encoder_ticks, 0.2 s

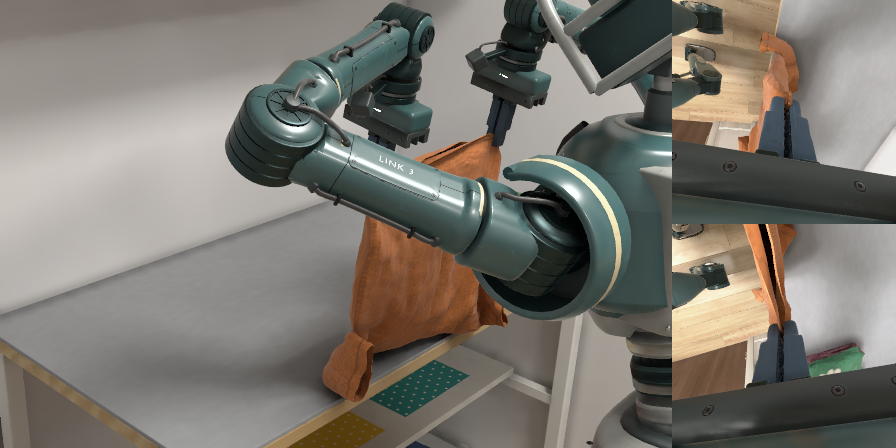R joints 113 45 -76 122 -69 104 -9, 348 -149 1138, 17 1 -98, 98 0 17, 3. L joints 120 46 -84 122 113 -99 -11, 346 150 1137, 17 0 -99, 99 0 17, 3. Torso joints 382. Base. Camera -410 1079 1545, 62 -70 -37, -74 -67 4
3330,2556,1187,3437,1259,3231,1947,3,3416,2567,1088,3439,3338,922,1924,3,382,0,0,2048

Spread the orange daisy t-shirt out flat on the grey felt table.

3330,2556,1187,3437,1259,3231,1946,0,3416,2568,1088,3439,3337,922,1924,2,382,0,0,2048
